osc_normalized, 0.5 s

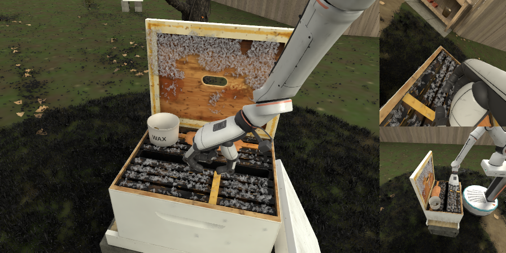R 545 314 688, 6 2 -100, -6 100 1, 21, tips 24 37 155, 24 96 157, 9 62 105, -14 57 94, -31 56 84. Camera -20 262 1220, 82 17 -55, 22 -98 2

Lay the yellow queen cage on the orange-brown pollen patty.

[-0.119, -0.141, -0.113, -0.024, 0.073, -0.065, 0.69, 0.000, 0.000, 0.000, 0.000, 0.000, 0.000, 0.000, 0.000, 0.000, 0.000, 0.000, 0.000, 0.000, 0.000, 0.000]
